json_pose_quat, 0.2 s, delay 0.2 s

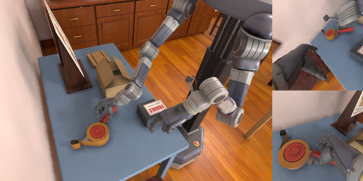R 642 -2 60, 34 22 -91, 53 -85 0, 43, tips 15 20 124, 21 78 125, 4 78 125, -12 78 121, -27 80 109. L 458 263 233, 0 0 -100, -97 26 0, 96, tips 16 13 123, 24 -106 124, 6 -106 125, -10 -40 66, -21 -39 59. Base. Camera 772 525 825, -36 -60 -72, -89 45 7
{"right": {"position": [0.642, -0.002, 0.060], "rotation": [0.058, -0.940, -0.271, -0.199], "gripper": 0.043, "thumb": [0.015, 0.020, 0.124], "index": [0.021, 0.078, 0.125], "middle": [0.004, 0.078, 0.125], "ring": [-0.012, 0.078, 0.121], "little": [-0.027, 0.080, 0.109]}, "left": {"position": [0.458, 0.263, 0.233], "rotation": [0.000, 0.608, -0.794, -0.001], "gripper": 0.096, "thumb": [0.016, 0.013, 0.123], "index": [0.024, -0.106, 0.124], "middle": [0.006, -0.106, 0.125], "ring": [-0.010, -0.040, 0.066], "little": [-0.021, -0.039, 0.059]}, "base": [0.000, 0.000, 0.000]}

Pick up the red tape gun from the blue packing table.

{"right": {"position": [0.641, -0.001, 0.031], "gripper": 0.047, "thumb": [0.015, 0.016, 0.125], "index": [0.021, 0.078, 0.126], "middle": [0.004, 0.078, 0.126]}, "left": {"rotation": [0.001, 0.608, -0.794, -0.001], "thumb": [0.016, 0.012, 0.123]}}
